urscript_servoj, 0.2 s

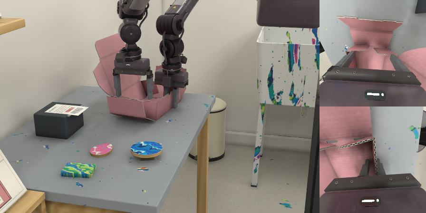R joints 81 12 -121 84 -57 -6 78, 431 -40 14, 2 0 -100, -100 9 -2, 20. L joints 88 15 -117 73 -65 8 54, 519 90 85, -4 1 -100, 99 -9 -4, 108. Torso joints 811. Base. Camera -66 1453 576, 32 -88 -34, -94 -34 -2
servoj([1.4117, 0.2008, -2.1070, 1.4631, -0.9886, -0.1131, 1.3653]) # right
rq_move(210) # right
servoj([1.5394, 0.2652, -2.0419, 1.2708, -1.1260, 0.1395, 0.9419]) # left
rq_move(4) # left
set_torso([0.811])
set_base([0.000, 0.000, 0.0000])

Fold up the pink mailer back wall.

servoj([1.3836, 0.1850, -2.1195, 1.4085, -0.9669, -0.0904, 1.3364]) # right
rq_move(208) # right
servoj([1.5231, 0.2797, -2.0417, 1.2972, -1.1363, 0.1434, 0.9503]) # left
rq_move(5) # left
set_torso([0.809])
set_base([0.000, 0.000, -0.0001])
